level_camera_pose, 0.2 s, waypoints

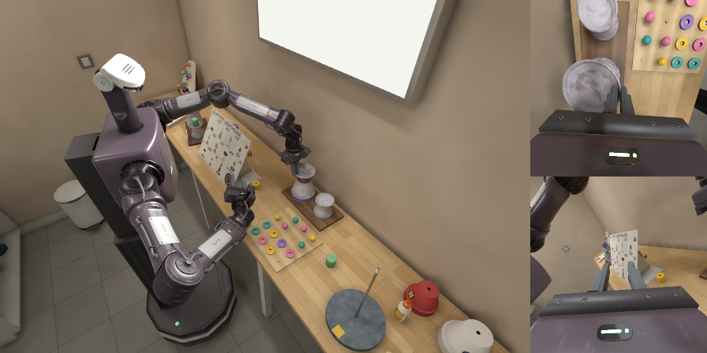R -140 759 809, -16 3 99, 90 42 13, 33. L 106 847 937, 9 99 -15, -86 0 -51, 5. Base. Camera 1034, -3 68 73, 100 4 0
R465690452484503599590542513033 L527712484509599485414500449005 B500500500

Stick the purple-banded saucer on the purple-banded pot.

L527713484510599487414502449000
